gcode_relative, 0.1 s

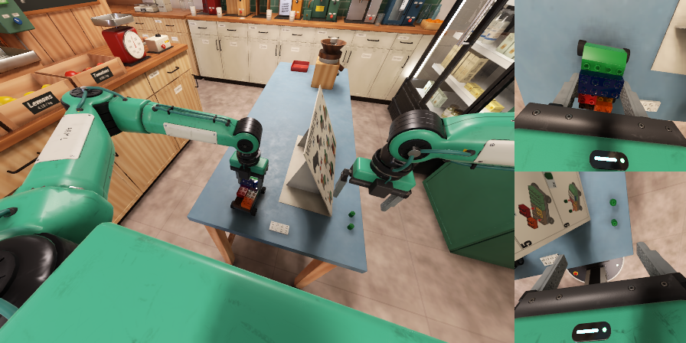R 439 -167 174, 0 0 -100, -6 -100 0, 110. L 463 154 84, 0 1 -100, -6 -100 -1, 62. Base. Head 17 50. Camera 129 23 573, 61 19 -77, 30 -95 0

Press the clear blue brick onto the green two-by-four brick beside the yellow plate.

T2 G91 G1 X0.0 Y-0.1 Z-3.9 A0.0 B0.0 C0.0 S51.0
